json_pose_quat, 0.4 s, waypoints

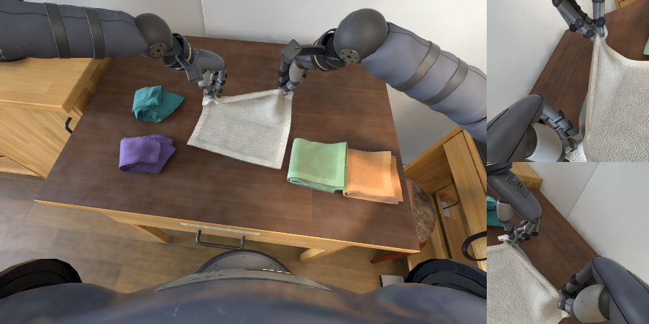R 535 -99 930, -3 13 -99, 94 34 2, 0, tips 16 41 125, 22 53 126, 3 47 125, -13 47 122, -28 49 109. L 572 77 879, 0 0 -100, -64 77 0, 2, tips 13 -38 124, 20 -54 126, 4 -58 125, -12 -49 121, -28 -51 110. Base. Head 0 62. Camera 115 0 1347, 47 0 -88, 0 -100 0
{"right": {"position": [0.535, -0.099, 0.930], "rotation": [0.052, -0.572, -0.817, -0.045], "gripper": 0.000, "thumb": [0.016, 0.041, 0.125], "index": [0.022, 0.053, 0.126], "middle": [0.003, 0.047, 0.125], "ring": [-0.013, 0.047, 0.122], "little": [-0.028, 0.049, 0.109]}, "left": {"position": [0.572, 0.077, 0.879], "rotation": [0.001, -0.343, 0.939, 0.002], "gripper": 0.002, "thumb": [0.013, -0.038, 0.124], "index": [0.020, -0.054, 0.126], "middle": [0.004, -0.058, 0.125], "ring": [-0.012, -0.049, 0.121], "little": [-0.028, -0.051, 0.110]}, "base": [0.000, 0.000, 0.000], "head": [0.000, 1.082]}

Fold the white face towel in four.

{"right": {"position": [0.510, -0.094, 0.925], "rotation": [0.032, -0.590, -0.804, -0.071], "thumb": [0.019, 0.075, 0.106], "index": [0.019, 0.030, 0.116], "middle": [0.005, 0.037, 0.120]}, "left": {"position": [0.558, 0.079, 0.877], "rotation": [-0.003, -0.345, 0.938, 0.000], "gripper": 0.000, "thumb": [0.019, -0.073, 0.107], "index": [0.019, -0.033, 0.116], "middle": [0.005, -0.050, 0.121], "ring": [-0.013, -0.050, 0.122]}, "base": [-0.001, 0.000, 0.000]}
